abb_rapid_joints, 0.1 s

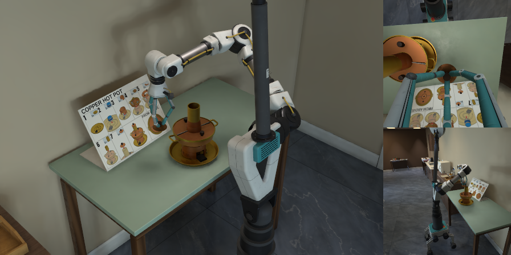R joints 137 15 -101 104 128 -82 27, 499 67 236, 0 1 -100, 58 82 0, 14, tips 0 -14 198, 11 6 199, -12 7 199. Torso joints 249. Base. Camera -800 1259 1449, 56 -60 -58, -73 -68 0
MoveAbsJ [137.4,15.2,-101.1,103.5,127.6,-82.3,27.1], vmax, fine, tool0;
g_MoveTo 13.7;
Set_thumb [0.0,-13.7,198.3];
Set_index [10.8,6.2,199.1];
Set_middle [-11.8,6.9,198.9];
Set_torso [249.2];
Set_base [0.0,0.0,0.0];

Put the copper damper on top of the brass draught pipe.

MoveAbsJ [141.1,21.0,-99.1,104.4,131.2,-88.0,24.4], vmax, fine, tool0;
g_MoveTo 0.2;
Set_thumb [0.0,2.8,192.3];
Set_index [-12.2,-7.2,188.5];
Set_middle [11.5,-6.7,188.3];
Set_torso [250.2];
Set_base [-0.1,0.0,0.0];
